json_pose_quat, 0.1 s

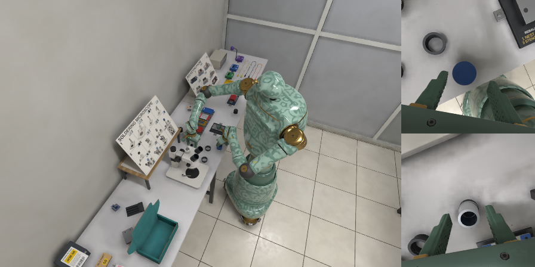R 469 -243 38, 1 0 -100, 58 -81 1, 53. L 282 -139 81, 4 -35 -93, -100 -10 0, 62. Base. Camera 880 819 1443, -27 -61 -75, -92 40 1
{"right": {"position": [0.469, -0.243, 0.038], "rotation": [0.002, 0.952, 0.307, 0.003], "gripper": 0.053}, "left": {"position": [0.282, -0.139, 0.081], "rotation": [0.120, 0.728, -0.661, 0.135], "gripper": 0.062}, "base": [0.000, 0.000, 0.000]}

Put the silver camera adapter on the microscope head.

{"right": {"position": [0.469, -0.244, 0.024], "rotation": [0.002, 0.952, 0.307, 0.004]}}
